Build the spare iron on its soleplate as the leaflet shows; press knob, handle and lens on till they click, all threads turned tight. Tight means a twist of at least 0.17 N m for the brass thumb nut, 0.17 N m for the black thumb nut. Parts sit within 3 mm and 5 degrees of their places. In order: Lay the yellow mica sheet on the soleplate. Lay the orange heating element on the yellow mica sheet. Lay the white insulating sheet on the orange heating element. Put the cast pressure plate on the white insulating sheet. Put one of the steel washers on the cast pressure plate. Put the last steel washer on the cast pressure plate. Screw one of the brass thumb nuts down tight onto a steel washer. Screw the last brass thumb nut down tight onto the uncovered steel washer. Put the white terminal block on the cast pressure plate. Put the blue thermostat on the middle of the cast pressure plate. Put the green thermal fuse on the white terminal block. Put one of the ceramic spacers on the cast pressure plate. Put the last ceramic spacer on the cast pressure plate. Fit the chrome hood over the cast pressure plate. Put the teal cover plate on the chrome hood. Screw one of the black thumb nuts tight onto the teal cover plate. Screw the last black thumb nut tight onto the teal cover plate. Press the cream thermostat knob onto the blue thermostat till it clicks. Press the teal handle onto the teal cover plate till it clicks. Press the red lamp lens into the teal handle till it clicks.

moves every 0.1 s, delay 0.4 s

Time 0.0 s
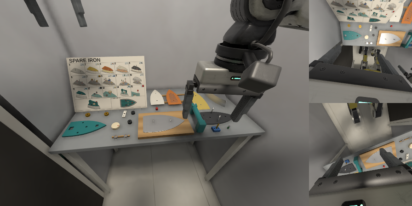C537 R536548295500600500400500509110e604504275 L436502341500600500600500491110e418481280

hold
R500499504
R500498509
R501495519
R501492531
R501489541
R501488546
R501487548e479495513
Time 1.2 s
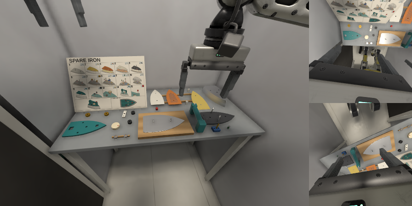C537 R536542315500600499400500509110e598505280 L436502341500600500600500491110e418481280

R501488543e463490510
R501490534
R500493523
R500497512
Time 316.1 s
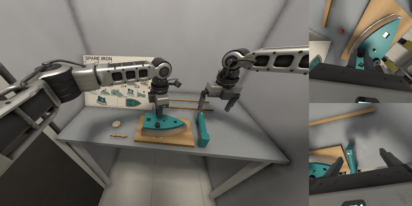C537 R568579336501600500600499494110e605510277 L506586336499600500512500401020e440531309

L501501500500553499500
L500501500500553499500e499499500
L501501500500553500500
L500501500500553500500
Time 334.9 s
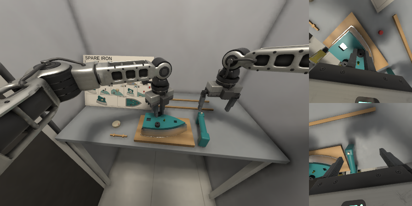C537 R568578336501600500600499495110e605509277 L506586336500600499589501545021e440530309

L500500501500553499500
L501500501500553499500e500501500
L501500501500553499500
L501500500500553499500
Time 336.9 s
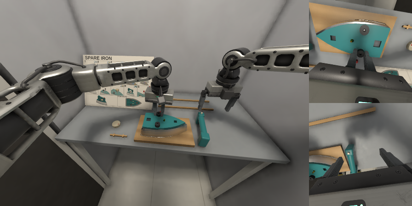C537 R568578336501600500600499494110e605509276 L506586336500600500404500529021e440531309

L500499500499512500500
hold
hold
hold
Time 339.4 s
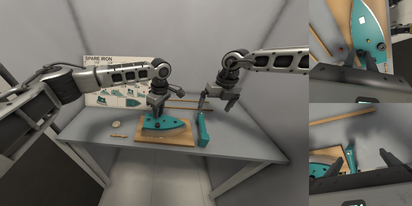C537 R568579336501600500600499495110e605510277 L506586336500600499446500416031e440532309

L500500500500447500500
L500499500500447500500
L500500500500447501500
L500500500500448501500e501498500
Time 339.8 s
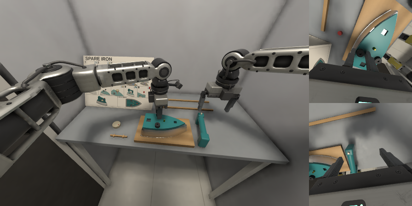C537 R568579336501600500600499495110e605510277 L506586336500600499522499402031e440531309

L500500500500448500500
L500500500501447500500
L500501500500447500500e500497500
L500500500500447500500
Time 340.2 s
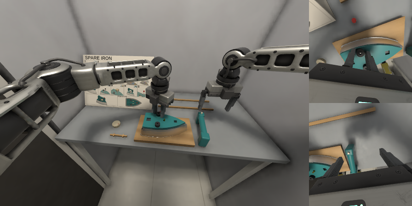C537 R568578336501600500600499494110e605509276 L506585336500600499584500446031e440530309

L500499500500447501500
L500500500500447501500
L500500500500447500500e500497500
L500500500500447500500
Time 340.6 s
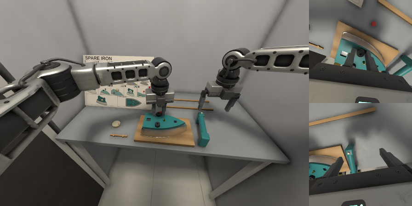C537 R568578336501600500600499494110e605510277 L506586336500600500598500521031e440529309

L500500500501447500500
L500501500500451501500
L500500500500469500500e501496500
L500500500500488500500
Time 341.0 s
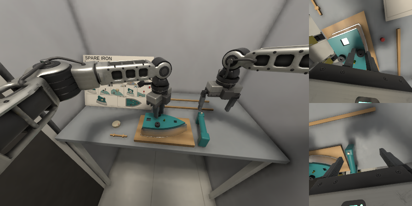C537 R568578336501600500600499495110e605510277 L506585336500600499555501584031e440529309

hold
hold
hold
hold
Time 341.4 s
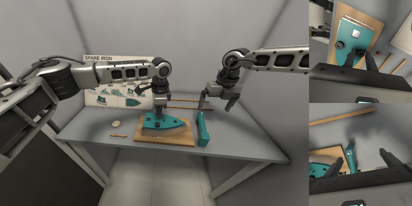C537 R568578336501600500600499495110e605510277 L506585336500600499492501600031e440528309

hold
hold
L500501500
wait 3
L500500500500522500485
L500500500500544500500
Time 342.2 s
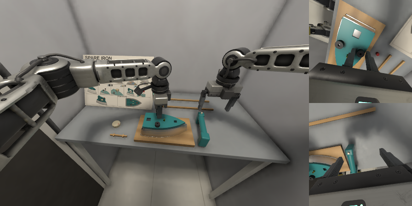C537 R568578336501600500600499494110e605509277 L506585336500600499491501600031e440527309

L500500500500552499500
L501500500500552499500e499502500
L501500500500553500500
L501500500500553500500
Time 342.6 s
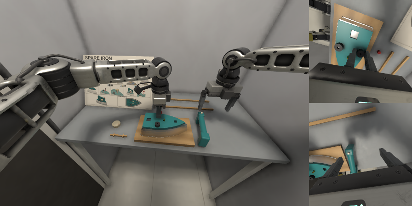C537 R568578336501600500600499494110e605509277 L506585336500600500512500599020e440528309

L500500499499553500500e501499500
L500499499499553500500
L500499499499553499500
L500499499499553499500
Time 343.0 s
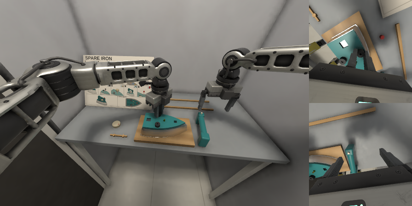C537 R568578336501600500600499494110e605510277 L506586336500600500578500562020e440529309

L500499499500553499500e499499500
L500499500500553500500
L500499500499553500500
L500499499499553500500
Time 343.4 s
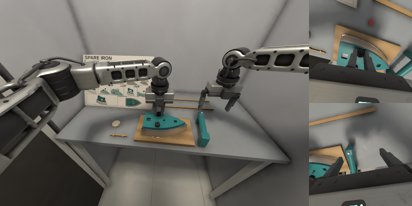C537 R568578336501600500600499495110e605509276 L506585336500600500599500489020e440529309

L500499499500553499500e499499500
L500499499500553499500
L500499500499553500500
L500499500499553500500
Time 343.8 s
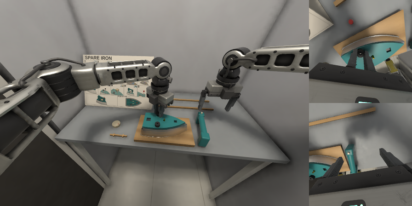C537 R568578336501600500600499494110e605509276 L506585336499600500563500422020e440530309

L500499500500553499500e499499500
L500499500500553499500
L500499500500553500500
L500499500500553500500
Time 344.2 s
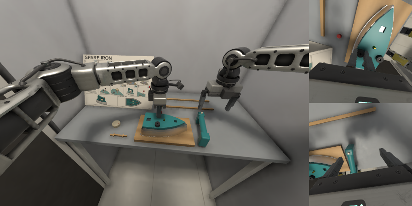C537 R568578336501600500600499494110e605509276 L506585336499600500489500401020e440530309

L500499500499553500500
L500499500499553499500e500499500
L500499500500553499500
L500499500500553499500
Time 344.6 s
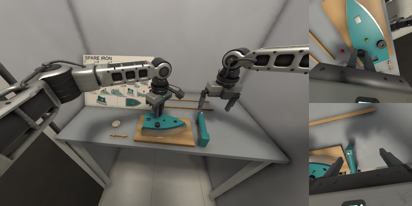C537 R568578336501600500600499494110e605510277 L506586336500600500422500437020e440531309

L500499500500553499500e499500500
L500499500500553499500
L500499500500552499500
L501499500500549499500
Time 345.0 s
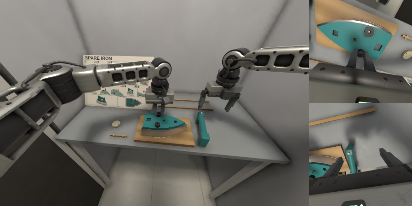C537 R568578336501600500600499495110e605510277 L506586336500600500401500510020e440532309

L501499500500531500500
L501499500499512500500
hold
hold
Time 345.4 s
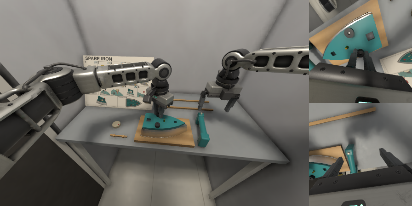C537 R568579336501600500600499495110e605510277 L506586336500600500436500577020e440533309

L500499500500477500510e498496499
L500499500500455500500
L500499499500447500500
L500501499500446500500e500498500
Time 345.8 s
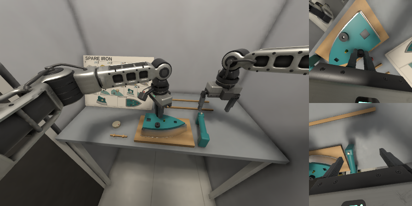C537 R568579336501600500600499495110e605510277 L506586336499600499452500588020e440533309

L500501500500446501500
L500500500500446501500
L500499500500446500500
L499500500500446500500e499498500
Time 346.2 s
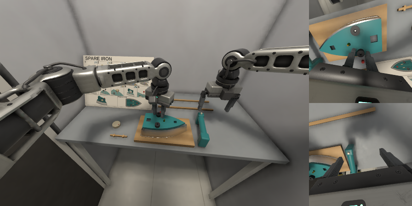C537 R568579336501600500600499495110e605510277 L506586336500600499410500544030e440532309

L500500500500446501500
L500500500500446501500
L500500500500446500500
L500500500500446500500e500497500
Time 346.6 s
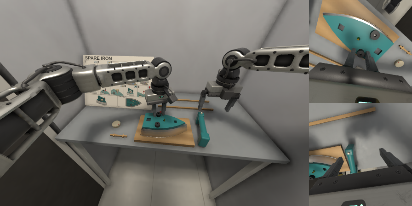C537 R568578336501600500600499494110e605510277 L506586336500600499406500466030e440532309

L500500500500446501500
L500500500500446501500
L500500500500446501500
L500500500500446500500e500496500
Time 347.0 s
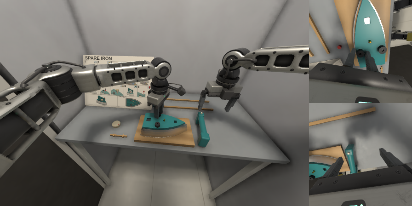C537 R568578336501600500600499494110e605510277 L506586336500600499459500409030e440532309

L500500500500446500500
L500500500500446501500
L500500500500446501500
L500500500501446500500
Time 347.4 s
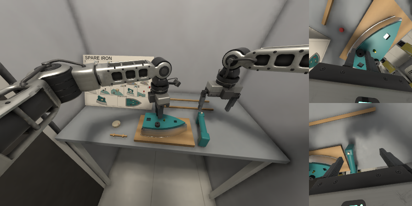C537 R568578336501600500600499494110e605509276 L506585336500600499537499407030e440531309

L500500500501446500500e500496500
L500500500500450500500
L500500500500469500500
L500500500500488500500
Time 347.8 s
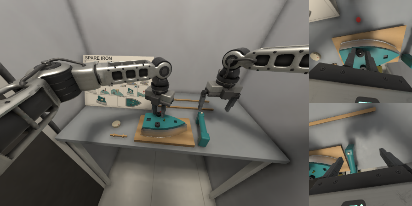C537 R568578336501600500600499494110e605510277 L506585336500600499592500461030e440530309

hold
hold
L500500500500523500483
L500500500499545500500
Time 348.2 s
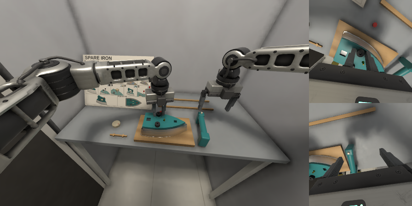C537 R568578336501600500600499495110e605509276 L506585336500600500598500518030e440529309

L500500500499553500500e501500500
L500500500500553499500
L500501500500554499500
L501501500500554499500
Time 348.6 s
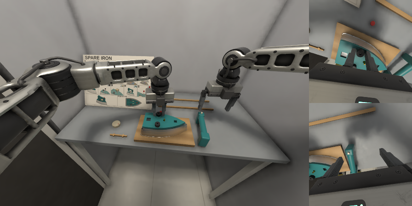C537 R568578336501600500600499494110e605509277 L506585336500600500600500497021e440529309

L501502500500554500500e501500500
L501503500500554499500
L500503499500554500504
L500503499499554500500
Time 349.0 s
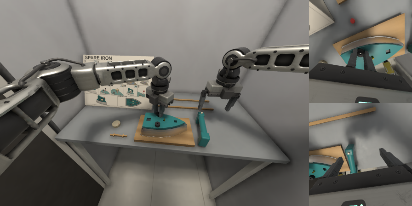C537 R568578336501600500600499495110e605509276 L506585336500600499568500427020e440530309

L500503499499554500500e500502500
L500503500499554499500
L500503500499554499500
L500502500500553500500e500500500
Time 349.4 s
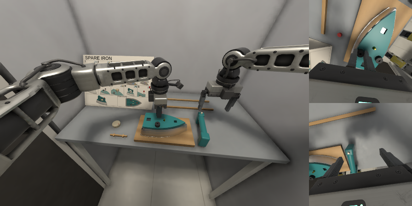C537 R568578336501600500600499494110e605509277 L506585336500600500495500400020e440531309

L500502500500553500500
L500502500500554500500
L500502500500554500500
Re499500500 L500502500499554500500e500500500
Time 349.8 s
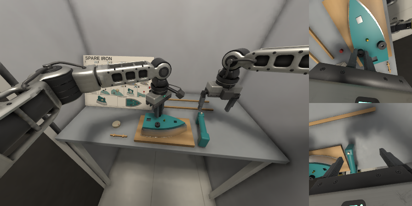C537 R568579336501600500600499495110e605510277 L506586336500600500425500433020e440532309

L500502499499554499500
L500500500500496500500
R500500500
hold
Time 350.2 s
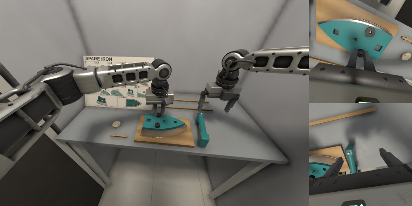C537 R568579336501600500600499494110e605510277 L506587336500600500400500506020e440533309

hold
hold
L500500500500505500500
L500501500500511500500
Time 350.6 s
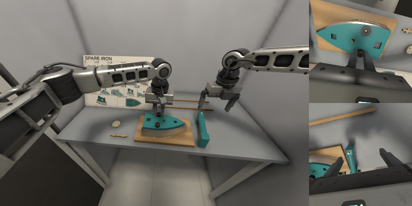C537 R568579336501600500600499495110e605509277 L506586336500600500401500513020e440532309

L500501500500515500500
L500501500500516500500
L500502500500516500500
L500502500500515500500
L500502500500511500500
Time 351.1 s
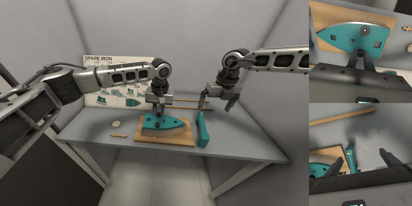C537 R568579336501600500600499495110e605509277 L506586336500600500402500519020e440533309

hold
hold
L500502500500501500538
hold
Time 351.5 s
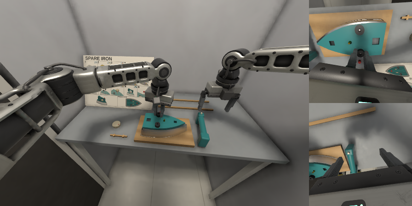C537 R568579336501600500600499494110e605509277 L506586337500600500408500539020e440533309

hold
hold
L500499500
L500493500
